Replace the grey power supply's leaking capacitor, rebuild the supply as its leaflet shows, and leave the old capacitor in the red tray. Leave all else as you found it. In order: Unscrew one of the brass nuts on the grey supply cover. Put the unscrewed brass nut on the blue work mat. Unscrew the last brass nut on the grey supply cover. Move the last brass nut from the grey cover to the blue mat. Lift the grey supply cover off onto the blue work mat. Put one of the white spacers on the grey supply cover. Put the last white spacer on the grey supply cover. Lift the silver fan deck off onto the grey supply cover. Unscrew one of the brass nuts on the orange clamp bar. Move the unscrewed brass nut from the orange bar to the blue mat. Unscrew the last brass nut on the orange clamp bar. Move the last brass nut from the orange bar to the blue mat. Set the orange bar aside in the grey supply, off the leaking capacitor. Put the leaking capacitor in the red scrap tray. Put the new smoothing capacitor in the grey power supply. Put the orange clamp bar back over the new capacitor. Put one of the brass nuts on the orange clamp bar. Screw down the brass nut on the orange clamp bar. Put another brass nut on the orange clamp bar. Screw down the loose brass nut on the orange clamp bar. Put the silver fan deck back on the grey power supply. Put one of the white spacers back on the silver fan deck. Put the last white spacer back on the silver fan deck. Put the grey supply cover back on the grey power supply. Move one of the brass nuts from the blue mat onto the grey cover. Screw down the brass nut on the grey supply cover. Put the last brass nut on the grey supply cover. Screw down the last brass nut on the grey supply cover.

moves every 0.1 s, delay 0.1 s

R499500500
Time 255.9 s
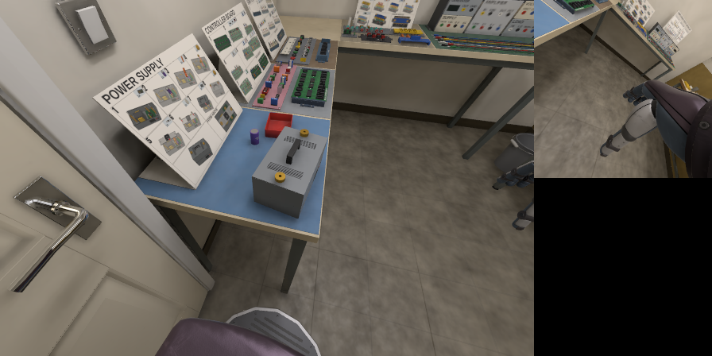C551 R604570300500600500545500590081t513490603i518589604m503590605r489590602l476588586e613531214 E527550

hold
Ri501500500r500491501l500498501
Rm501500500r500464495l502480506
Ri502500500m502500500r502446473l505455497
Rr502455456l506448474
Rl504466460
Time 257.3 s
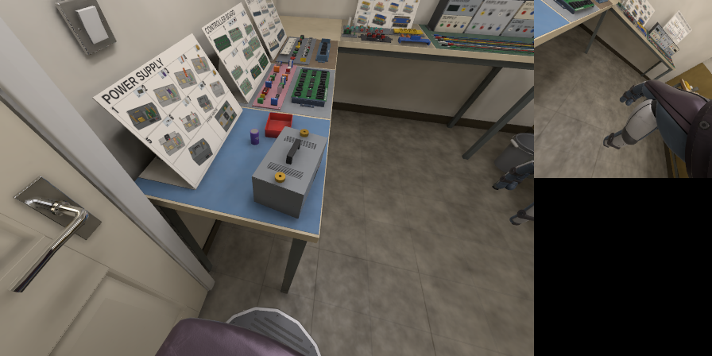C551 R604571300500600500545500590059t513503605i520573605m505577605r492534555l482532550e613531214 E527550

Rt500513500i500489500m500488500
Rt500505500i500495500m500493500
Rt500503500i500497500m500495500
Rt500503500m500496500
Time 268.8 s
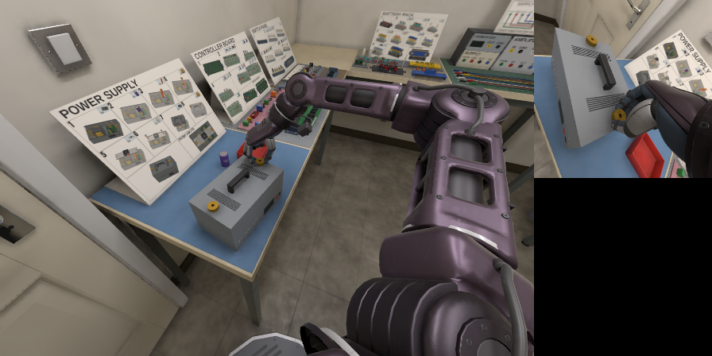C546 R495586354500600500404500473015t513525604i520554606m504553605r492535547l482535543e569539323 E469546

R499500498500451500500e463498517
R499499498501463500500e469492512
R499499498501480500500
hold
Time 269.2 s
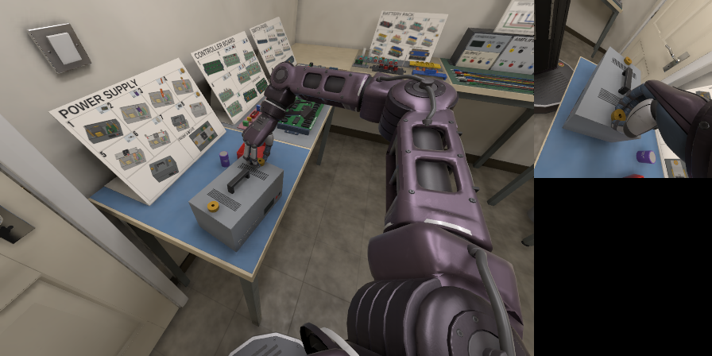C546 R495587354499600500429499429015t514525604i520553606m504552605r492535547l482535543e558538327 E469546

hold
R500499498500500499500
hold
hold
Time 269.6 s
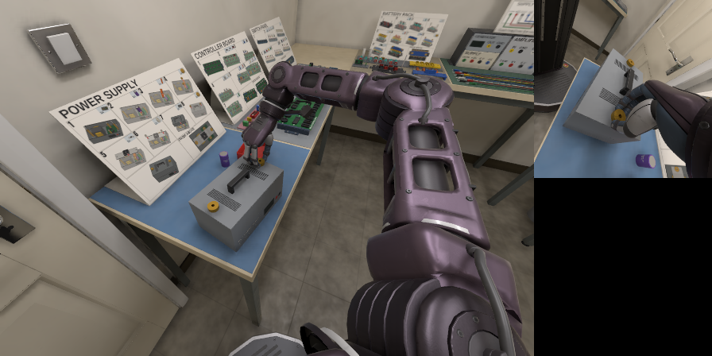C546 R495587354500600500430500429015t514525604i520553606m504552605r492535547l482535543e557538327 E469546

R500499498500502500500t500518494i498490497m501493497
R500499498501508500500t500506498i499497499m500497499
R500499498501526500500t500499500i500501500m500501500e523497490
R500499498500545499500t500497500i500503500m499503500
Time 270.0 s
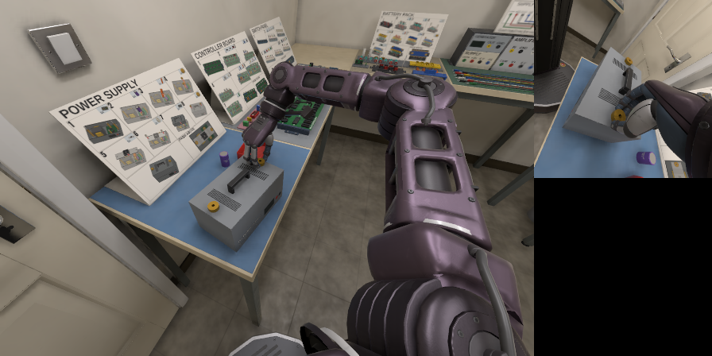C546 R495587353500600500420500440018t513523604i520554606m504553605r492535547l482535543e561537326 E469546

R500499498500556500500t501497500i500504500m500504500
R500499499500558500500e534492479
R499499499501553501500
R498499498500549501500t500499500i500502500r500500501l500499502
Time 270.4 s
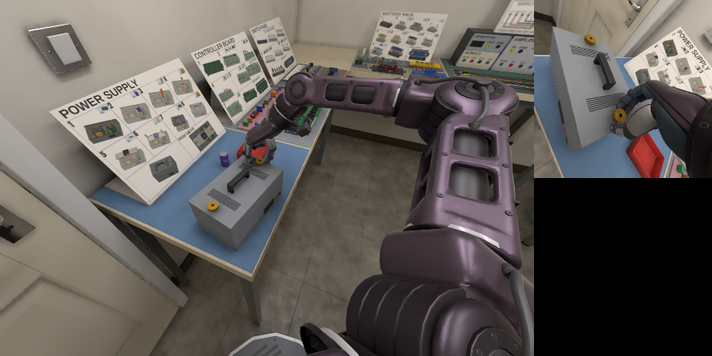C546 R495587354501600500401501511024t514521604i520558606m504557605r492535547l482535543e574534319 E469546

R498499498500548501500i500501500r500498502l500499503e512501492
R499499499500549500500t499500500m501501500r500499505e507509498
R500499500500551500500l500500503e499511504
R499499501500554500500r500500503
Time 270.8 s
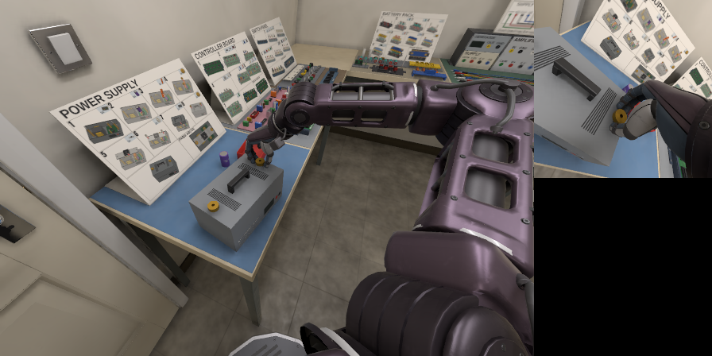C546 R495587353501600499428501569026t513520604i520559606m505558605r492534551l482534546e576536318 E469546

R498499500501557500500r500500502
R498499500501558500500r500500502l500500501e461474515
R498500499501559500500r500500503l501499502e449459512
R499500500500560500500e437446505
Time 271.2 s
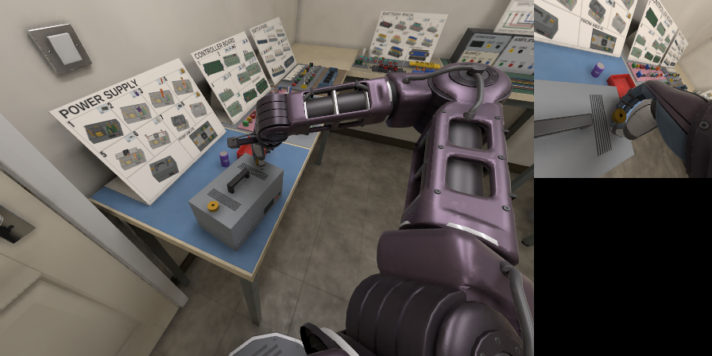C546 R495587353500600499497501600026t513520604i520559606m505558605r492534554l482534548e562527323 E469546

R500499500500556499500l501499502e434446497
R501497501501536499500
hold
Re496496499
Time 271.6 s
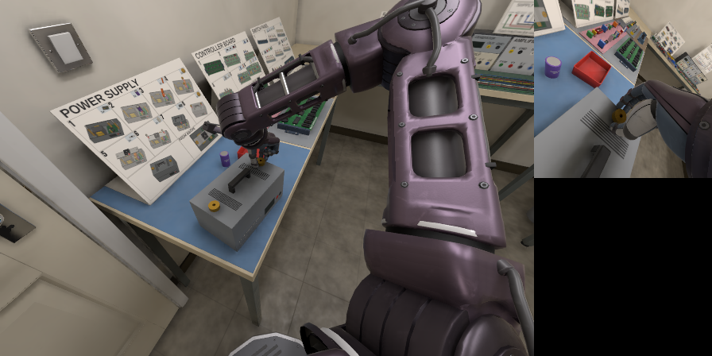C546 R495586354500600500546500589026t513520604i520559606m505558605r492534555l482533550e546514322 E469546

hold
hold
hold
hold
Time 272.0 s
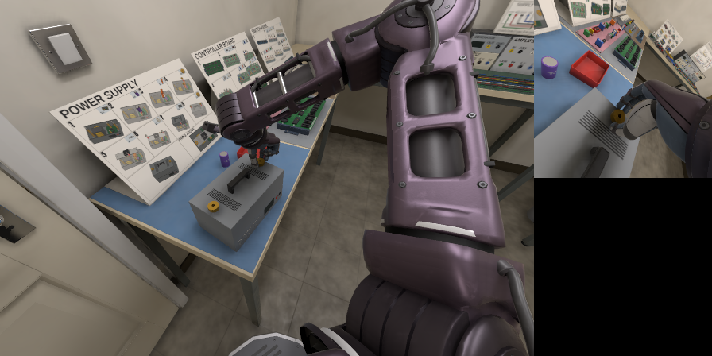C546 R495586354500600500547500588026t513520604i520559606m505558605r492534555l482533550e544513322 E469546

Rt500504500i500493499m500495500
R500499499500499500500e498495497
Ri500494500m500495500e497493496
R499499498500498500500t500499500i500501500m500495500
Rt500502500i499499500m500499500e499496498
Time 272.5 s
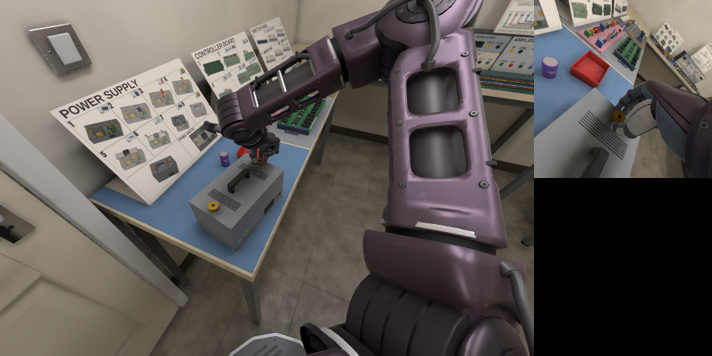C546 R495586354500600500546500589019t513522604i520554605m505554605r492534555l482533550e544511321 E469546

R499500498500496500500t500507498i499496498m500497498r500500499l500500499
R499500498500487500500t501513497i499493498m500494497r500500497l500500498
R500499498500475500500t500509498m500495498
R500499498500461500500i499495499l500500498e544520499
